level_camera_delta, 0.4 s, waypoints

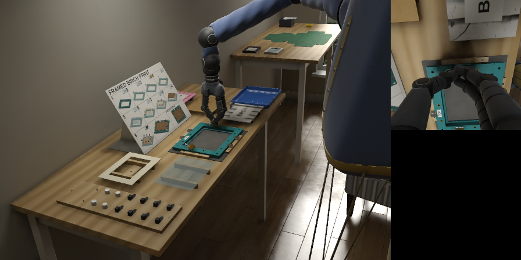R 39 718 1633, 1 100 -1, 83 -1 -56, 0, tips 0 -8 176, 15 5 177, -15 6 177. Base. Camera 773, -3 43 90, 100 6 0

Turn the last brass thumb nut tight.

R503504503501589500501t500502499i500500501m500499501 B500500500
